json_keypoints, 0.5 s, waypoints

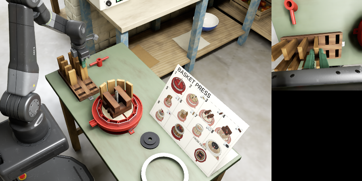R 432 209 139, 1 0 -100, 0 -100 0, 11. Base. Camera -5 -865 1210, 39 54 -75, 82 -58 1
{"arm": {"points": [430.9, 208.6, 259.4, 431.5, 224.2, 139.4, 431.5, 193.3, 139.4]}, "base": [0.0, 0.0, 0.000]}

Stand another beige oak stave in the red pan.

{"arm": {"points": [398.8, 143.5, 316.5, 395.2, 153.0, 196.5, 400.8, 133.8, 196.5]}, "base": [-0.1, 0.0, 0.000]}
